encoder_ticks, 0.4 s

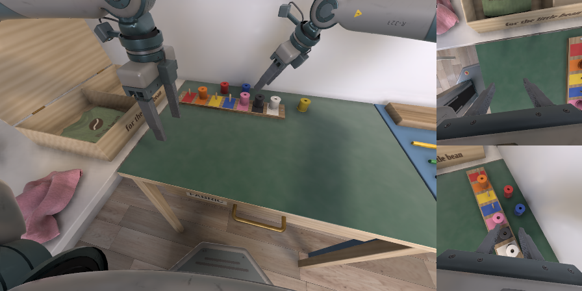R joints 113 34 -103 95 -75 61 8, 696 -88 898, 29 37 -88, 78 -62 0, 53. L joints 121 43 -93 128 118 -90 -13, 428 177 913, 0 0 -100, 99 -12 0, 80. Torso joints 472. Base. Camera 132 10 1193, 64 8 -76, 12 -99 0
3334,2439,878,3134,1191,2741,2142,53,3419,2538,986,3502,3391,1020,1901,80,472,0,0,2048

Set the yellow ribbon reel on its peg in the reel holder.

3351,2552,854,3164,1174,2755,2148,56,3419,2538,985,3502,3390,1020,1901,80,472,0,0,2048
